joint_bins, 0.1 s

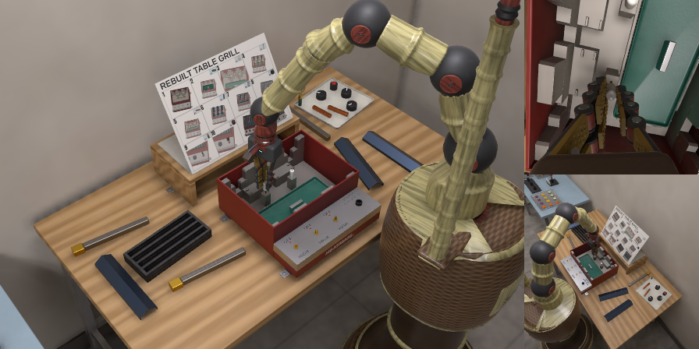R joints -20 21 39 89 -1 31 103, 546 190 120, 0 -1 -100, -99 -14 0, 11. Torso joints 293. Base. Camera -371 1207 1503, 48 -53 -70, -74 -67 0

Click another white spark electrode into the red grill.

128 128 128 128 128 128 127 12 128 128 128 128
